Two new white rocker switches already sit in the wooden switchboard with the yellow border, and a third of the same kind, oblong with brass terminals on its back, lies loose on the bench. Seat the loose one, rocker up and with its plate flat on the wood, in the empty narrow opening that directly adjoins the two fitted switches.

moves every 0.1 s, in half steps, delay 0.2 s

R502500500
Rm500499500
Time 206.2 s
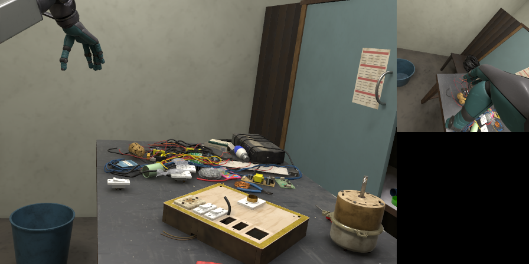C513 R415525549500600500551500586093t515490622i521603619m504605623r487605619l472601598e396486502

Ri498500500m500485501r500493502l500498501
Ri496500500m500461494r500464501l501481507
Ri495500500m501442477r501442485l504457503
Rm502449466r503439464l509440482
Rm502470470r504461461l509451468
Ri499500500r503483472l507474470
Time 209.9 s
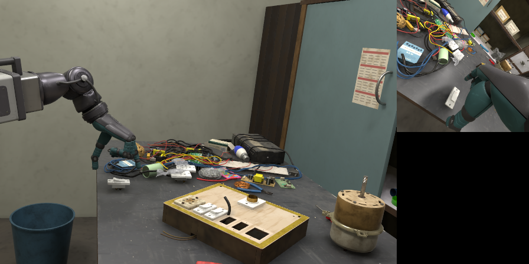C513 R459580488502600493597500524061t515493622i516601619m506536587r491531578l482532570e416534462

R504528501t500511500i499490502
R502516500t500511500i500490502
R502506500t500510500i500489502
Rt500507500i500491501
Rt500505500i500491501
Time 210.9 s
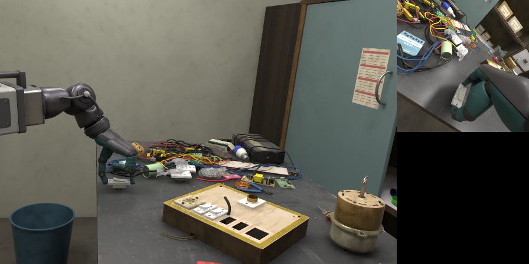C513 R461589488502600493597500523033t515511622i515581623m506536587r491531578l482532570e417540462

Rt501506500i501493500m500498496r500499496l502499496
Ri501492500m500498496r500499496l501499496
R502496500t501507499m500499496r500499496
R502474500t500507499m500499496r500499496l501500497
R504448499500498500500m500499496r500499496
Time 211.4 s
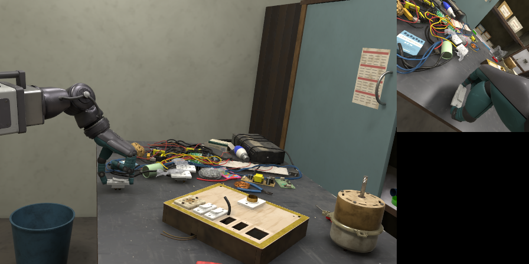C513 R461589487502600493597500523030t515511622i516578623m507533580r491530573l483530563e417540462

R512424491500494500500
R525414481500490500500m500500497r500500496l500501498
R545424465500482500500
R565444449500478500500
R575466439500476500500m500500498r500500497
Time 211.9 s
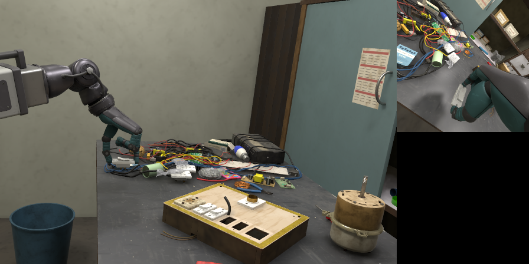C513 R465571484502600493596500529029t515512622i516579623m507532575r492529568l483531560e420528460

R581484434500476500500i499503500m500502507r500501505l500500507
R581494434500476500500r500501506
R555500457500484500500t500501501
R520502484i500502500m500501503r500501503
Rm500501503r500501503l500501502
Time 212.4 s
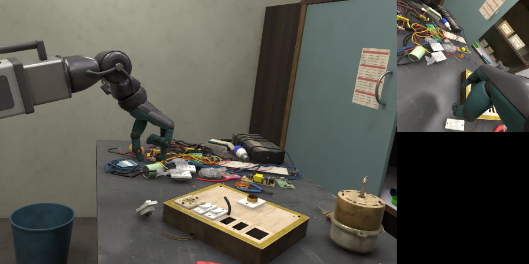C513 R484565468503600494587500549021t515518621i515575623m507534580r492530573l482531564e438521443

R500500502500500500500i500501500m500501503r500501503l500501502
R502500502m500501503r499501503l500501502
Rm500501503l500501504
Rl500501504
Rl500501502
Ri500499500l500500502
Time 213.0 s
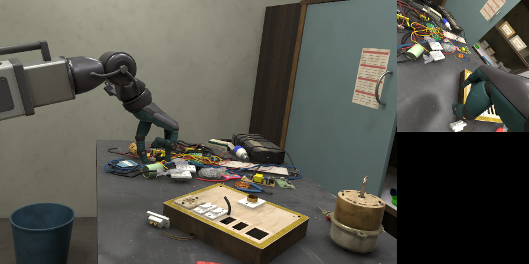C513 R485565467503600494587500550023t515519622i515577623m507536586r491531578l482532569e441521441

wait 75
R499502494499486496500t500502500i500498500
R499504485500470490500t500498500i500501500
R498506481501464488500t500495500i500505500
R498506483501464488500t500491500i500509500
R498504483500464490500t500490499i500510499
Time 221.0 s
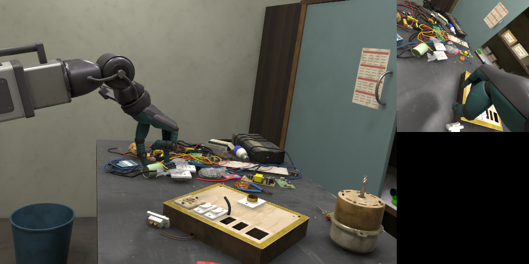C513 R485566465509600495579496561022t515519622i515576623m507536586r491532579l482532570e440522437

R498504481500466490500
R498506481500466490500
R498506481500464490500
R498506483500464490500
R498506481501464488500
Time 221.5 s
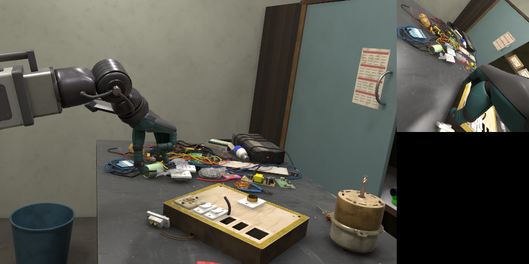C513 R485567460520598500554489583038t515508621i515587623m507536586r491532579l482532570e440525427

R500506482501464488500
R500506482500464490500
R500506482500464490500
R498506481500464490500
R498506483500466490500
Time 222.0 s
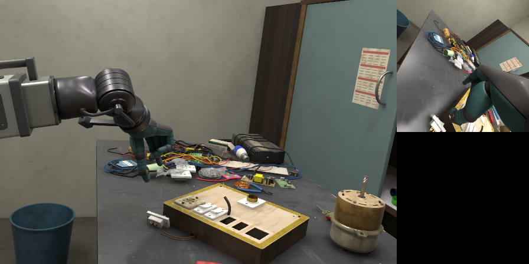C513 R485568455529595508522485596039t515508621i515587623m507536586r491532579l482532570e444528417

R500506482500466490500
R500508482500464490500
R502508482500464490500
R502510484498466489500
R500510484498466489500
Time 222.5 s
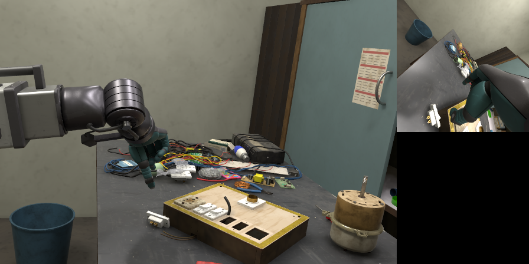C513 R484570450534592519488484598039t515508621i515587623m507536586r491532579l482532570e449531409

R500510484500464490500
R502510482500464490500
R502512484500464490500
R502512484500464490500
R503512486498466489500
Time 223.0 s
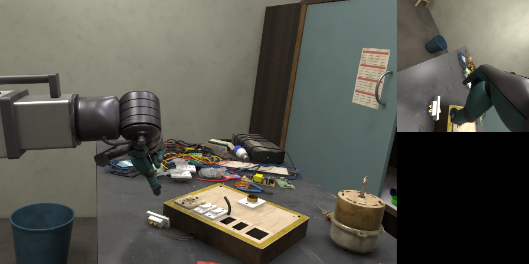C513 R484572446535588531455487588039t515508621i515587623m507536586r491532579l482532570e457533404

R503512486498466489500
R503514486500464490500
R503514486500464490500
R503516488498466489500
R503516488498466489500
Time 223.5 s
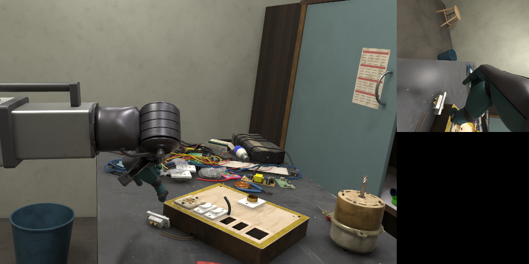C513 R485575442532584543428493569039t515508621i515587623m507536586r491532579l482532570e465535401

R505518489500470490500
R505520489500476492500
R505528489499486496500
R505532489
R502522492
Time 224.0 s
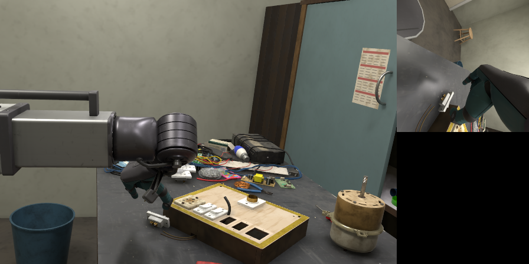C513 R485580439527582551412500547039t515508621i515587623m507536586r491532579l482532570e473538400

hold
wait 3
R502500502
R501500504
R501500504
hold
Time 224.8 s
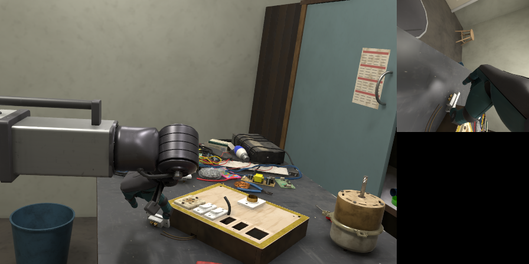C513 R486584437527582551411500547039t515508621i515587623m507536586r491532579l482532570e474542399

hold
R506516508500502500500t500502500i500496500
R513532515500506500500t500503500i500495500
R514536520
R511528517
R506516510t500502500
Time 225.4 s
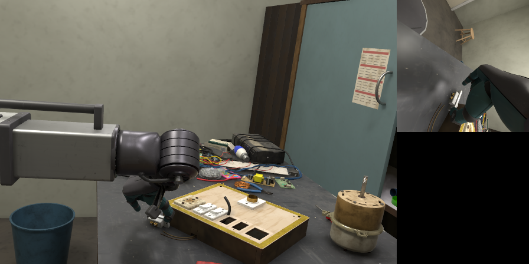C513 R487587439528582550412500548036t516509621i515584623m507536586r491532579l482532570e474545400

R501506504
R500502502t500499501
Rt500501500
Rt499500500i500495500
R502502502t500504500i500492500
Rt500507500i500489500
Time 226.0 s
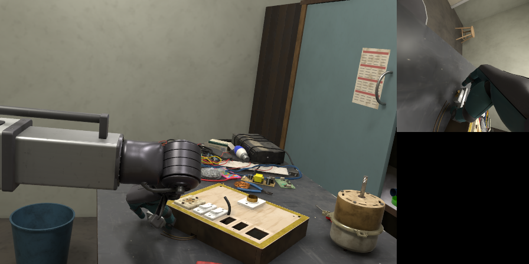C513 R489591441528582550413500549033t515511622i515582623m507536586r491532579l482532570e475548402

R501502504t500510500i500489500
Rt500509500i500490500
Rt500507500i500499500
Rt500505500i500498500
Rt500498499i500497499
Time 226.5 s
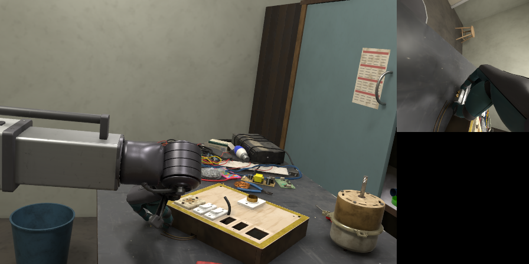C513 R489592441528582550413500549016t515521622i515568623m507536586r491532579l482532570e476548402

Rt500501498i501490498m500499497r501499496l501500497
Rt501507497i502486497m500498496l502499496
Rt501510498i501490498m500498496r500499496
Rt501512498i501491499m500498496r500499496l502499496
Rt501513498m500498496r500499496l501499496
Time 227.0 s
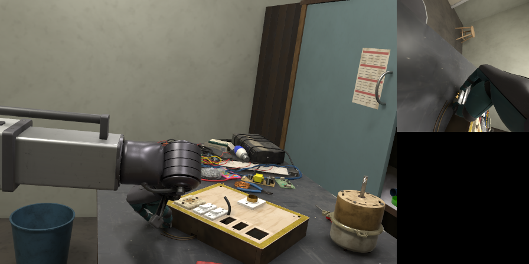C513 R489592441528582550413500549015t515520621i516564622m507535584r492531576l483532568e476548402

R500496500i502488498m500499496r500499496l501499496
R494478501500502500500t501514497i502485496m500499496r500499496l501499496
R484460507500506500500i502486497m500499496r500499496
R473460527500516500500m500499496r500499496l500500498
R469470548500528500500m500499496r500499496l500501499
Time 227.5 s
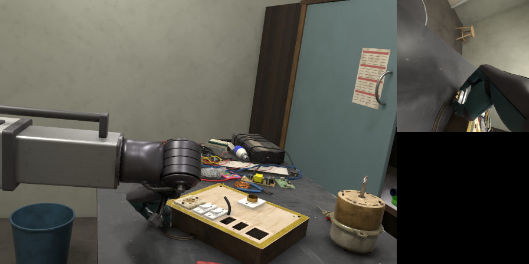C513 R488590441528582550413500549012t515521622i516564623m507533578r492530571l484530562e475547402

R465482562500534500500
R468490567500534500500m500500497r500500496l500501499
R472494570500534500500
R476496570502534500500
R482500572502536500500m500501498r500500497l500500499
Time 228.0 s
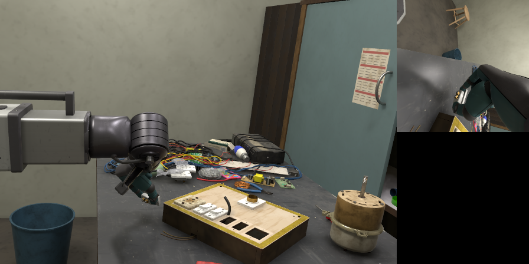C513 R481583453539582541427500569012t515521622i516563622m507532573r492528567l483530558e459541410

R491502574500536500500
R497504575500534500500
R502508574500534498500
R504514573500536498500
R505522567500534498500
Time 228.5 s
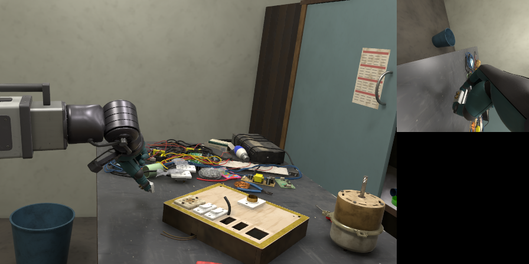C513 R477582471550582526453500588012t515521622i516563622m507533570r492529565l483531556e445541426

R503532548502522500500
R502540527500512500500
R501534513
R501522504
R502512500
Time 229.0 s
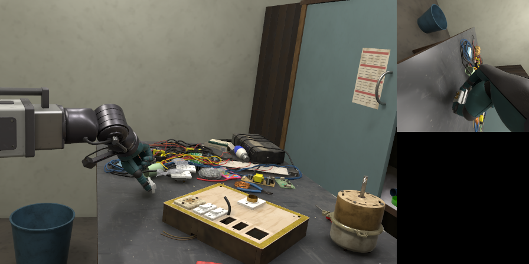C513 R478589485555582514476500597012t515521622i516563622m507533570r492529564l483531556e439546439

R502504500
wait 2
Rt501507499i501494499
Rt501500500i500501500r500500501
Rt500499500r500500501
Rr500500499
Rt500499500i500501500r500500499
Rt500499500
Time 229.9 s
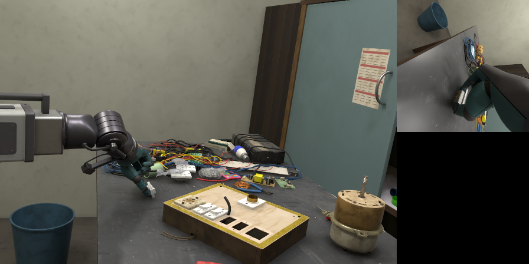C513 R478592485556582513476500597015t515519622i515565623m507533570r492529565l483531556e438548440

Rt500495500i499505501m500500501r500500501l500500501
Rt500493500i499511500m500502505r499501505l500501505
Rt500491500i500514500m500501510r499501506l500499507
Rt500490500i500514500m500500509l500501507
Rt500490500i500513499m499502509r500501503
Rt500489500i500512499m499502507r500501503l500501503
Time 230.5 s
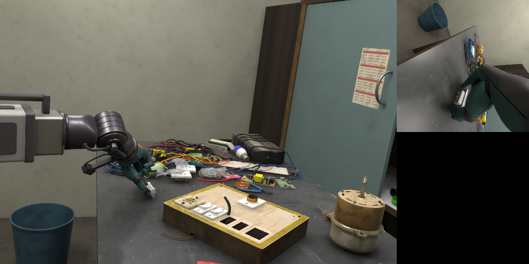C513 R478592485556582513476500597030t515511622i515578623m507534577r492529570l483530562e438548440

Rt500489500i500511498r500501503
Rt500489500i500510498m500501503r500501503l500501502
Rt500491500i500510498r500501503l500501502
Rt500494500r500501503l500501505
hold
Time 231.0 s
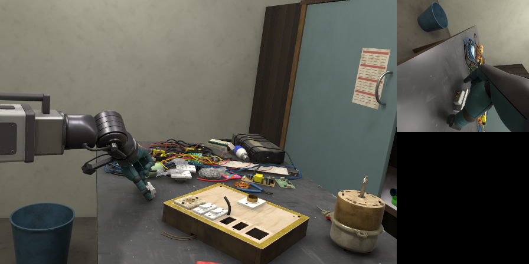C513 R478592485556582513476500597056t515494622i515595621m506536586r492531575l482532566e438548440

hold
R498496502499500504500t500501500l500500502
R494486501498500510500t500502500
R494480499496500520500
R498480500494500527500i500501500
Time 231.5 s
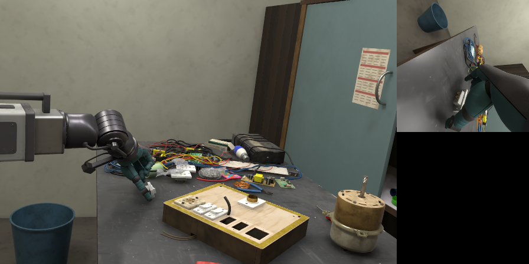C513 R478591485554583513476500597063t515491622i515601619m506536586r491532578l482532570e439548440

R504480501492500533500t500501500
R508480502492500533500
R511480505492500533500
R513482505492500535500
R516484504490500535500
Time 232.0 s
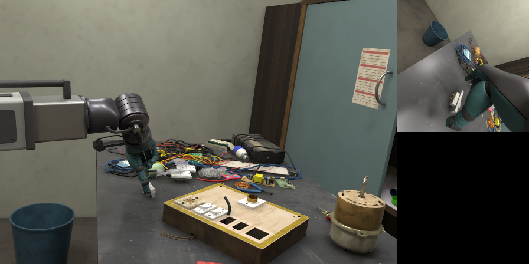C513 R477586485531595508476500597061t515493622i515601619m506536586r492532578l482532570e448540442

R518484502490500535500
R516488504493500529500
R511494505496500518500
hold
hold
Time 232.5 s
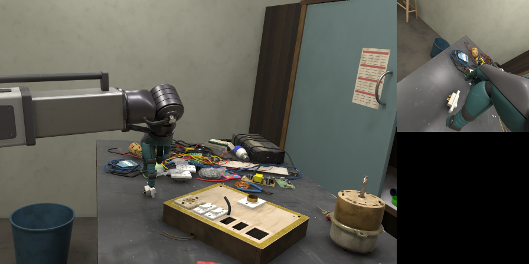C513 R480582485502600501476500597061t515493622i515601619m506536586r492532578l482532570e466535447

R500500500
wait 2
R506516499500498498500t500502500i500497501
R511534498501496496500t500506500i500496502
R509538498t500506500
R504532499i500495501
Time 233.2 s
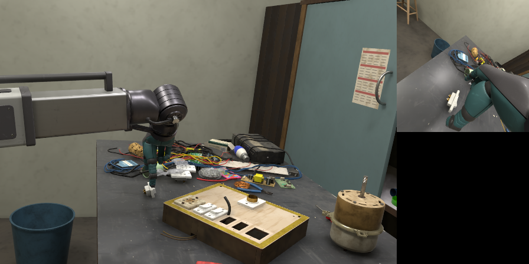C513 R480583485502600500476500597060t515493622i515601619m506536586r492532578l482532570e468535448

R502520500500500498500t500504500i500495501
R502508500t500501500i500499500
Rt500505500i500496501m500500498r500499498l501500499
Rt500501500i500502500m500500501r500499500l500501500
Rt500502500i500501500
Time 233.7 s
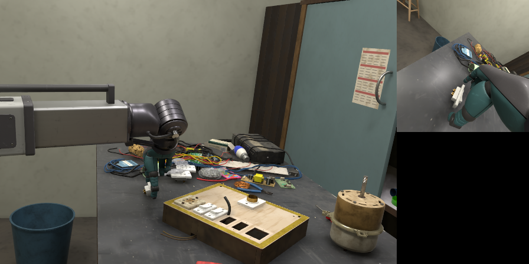C513 R482590485503600501474500597050t515500622i515594621m506536586r492532578l482532570e469541447

Rt500504500i500498501m500500501
R502504502t500508499i500493501l500500501
Rt500510500i500490502
Rt500509500i500490501r500500499
R500500500t500507500i500491501
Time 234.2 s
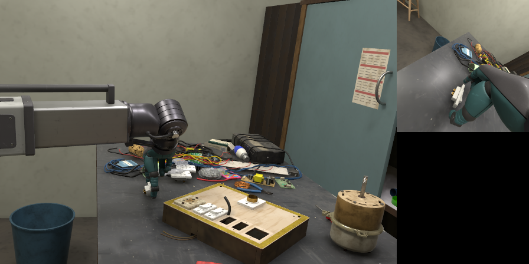C513 R482590485503600501474500597043t515506622i515591622m506536587r492531579l482533570e469541447

Ri500493500
Rt500498500i500498500
Rt500499500i500493500m500500499r500500498l501500499
Rt501506499i501489500m500498496r500499496l502499496
Rt501510499i501487500
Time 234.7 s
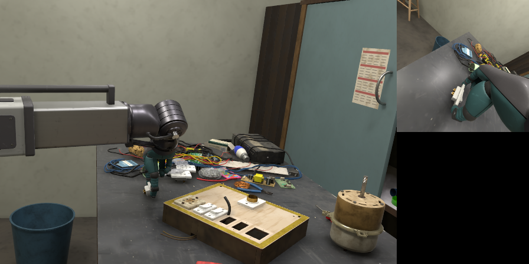C513 R482591485503600501474500597031t515512622i515581623m506536587r492531578l481532571e469542447

Rt501511499i501490500m500498496r500499496l502499496
Rt501515498i501485499m500498496r500499496l502499496
Rm500498496r500499496l501499496
R500492502498502498500m500499496r500499496l501499496
R498480502498506491500t501513498m500499496r500499496l501499496
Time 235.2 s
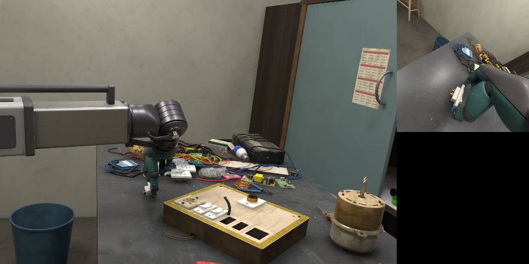C513 R482590485503600501474500597029t515512622i516579623m506534581r492530574l483531565e469542447

R496476501496512483500m500499496r500499496
R493482503493518476500m500499496r500499496l500500498
R493486505492520472500m500499496r500499496
R491486504493520470500
R488486506493520470500m500500497r500500497l500501499
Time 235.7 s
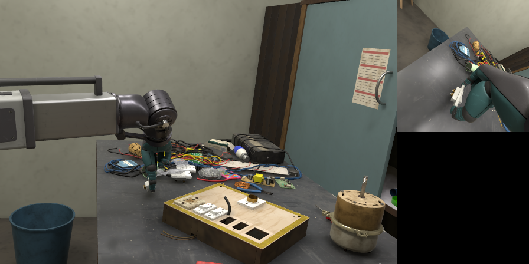C513 R481586485515599497483506598028t515512622i515578623m507532575r492528569l484530559e461537448

R488488506493522470500
R487492505493522470500
R482494506493520470500t500513498m500501498r500501498l501501499
R482496508493520470500
R482498506492520472500
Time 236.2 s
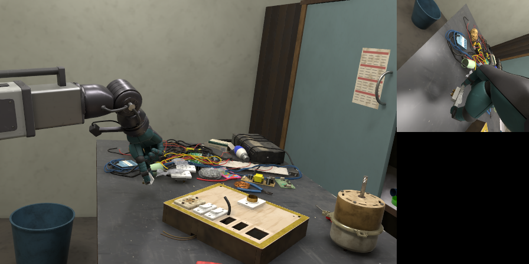C513 R479583485539591485505514599028t515512622i515578623m507531571r492528566l483530557e441535451

R482500506492522472500
R482504508493522470500
R482506508493520470500
R484506507491520469500
R484510507490522471500
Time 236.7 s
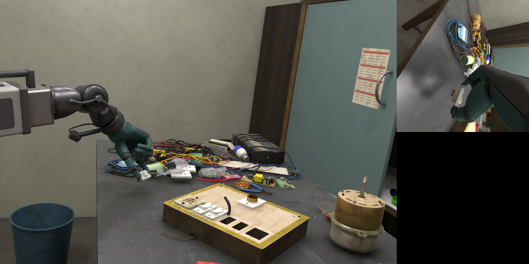C513 R475582487558576470529516595028t515512622i515578623m507532570r492529565l484531556e423539458

R486512507493522470500
R488514506493520470500
R490516506490520471500
R493518505490522471500
R497518505493522470500
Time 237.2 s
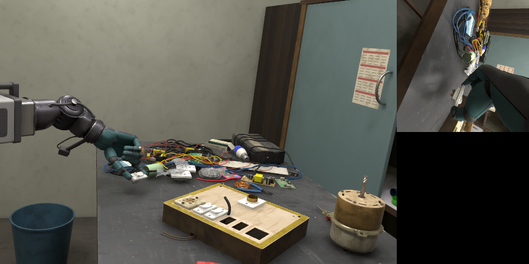C513 R471584488569555453550511586028t515512622i515578623m507532570r492529565l484531556e410549466

R499520504492520472500
R499520504493518476500
R500520502495512485500
R500518502497504493500
R502512500
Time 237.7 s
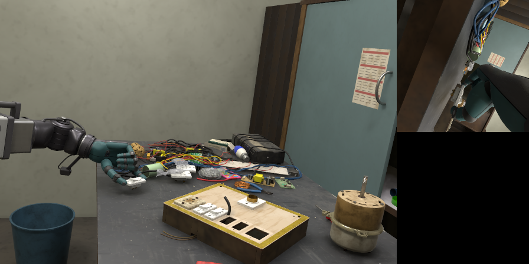C513 R470588488570534437567501575028t515512622i515578623m507532570r492529565l484531556e404563477

hold
R502504498
hold
Rt502511498i501488499r499500498
Rt501505500i501495500r500500499
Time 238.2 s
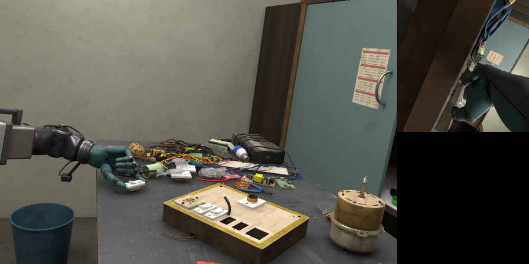C513 R470590488570531435568500573028t514512622i515578623m507532570r492529564l483531556e404567478

Rt500499500i501500500r500500501
Ri500501500r500500501
Rt500499500
Ri500501500r500500499
Rt500498500i500502500r500500499
Rt501493499i500506499m500500504r500500502l500500502
Rt501491500i500510499m500502509r499501505l499500505
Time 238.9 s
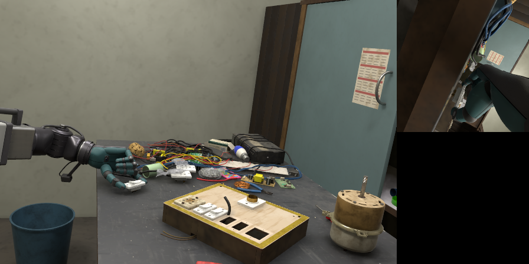C513 R470590488570531435568500573031t513510623i515580623m507532570r492529565l484531556e404567478

Rt501490500i500513498m500502509r499501505l499500510
Rt501490500i501513497m500503509l499500506
Rt501491499i501511497m500502508r500501503l500500506
Rm500502507r500501503l500500505
Rt500497500i500503499r500501503
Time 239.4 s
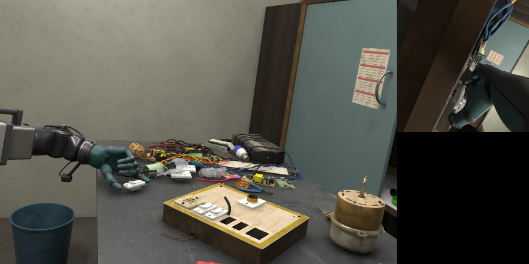C513 R470590488570531435568500573051t514498622i515595621m507534579r492530571l482531564e404567478

Rr499501503l500501503
Rr499501503l500501502
Rl500501502
Rm500500501r500500502l501501502
hold
R499494504505500505500
R497488505513500513500
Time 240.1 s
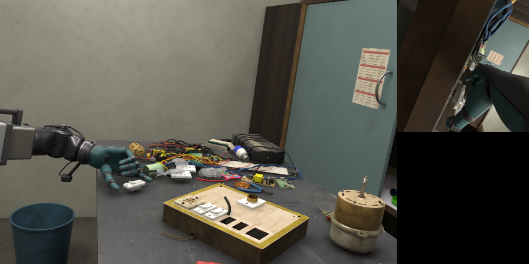C513 R470590488570531435568500573062t515492622i516601619m507536586r491531578l482532570e404567478

R497486503520500521500
R500486500523500526500
R502484500525500526500
R502486498525500526500
R503486497525500526500
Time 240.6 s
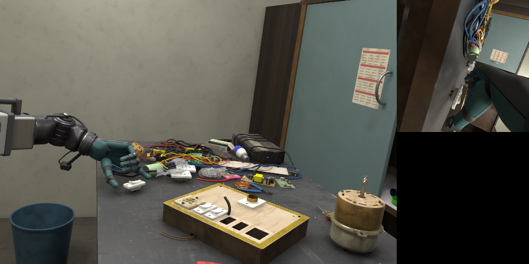C513 R469588489564548440568500573062t515492622i516601619m507536587r491531579l482532570e406558476

R505486497525500526500
R505486497526500529500
R505486495526500529500
R505486495525500526500
R507488495525500526500
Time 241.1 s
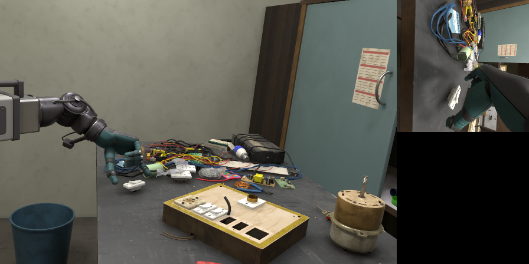C513 R469585489549575455568500573062t515492622i516601619m507536587r491531579l482532570e412546469

R508488494525500526500
R508488494526500529500
R508488494526500529500
R508490494525500526500
R508490494525500526500
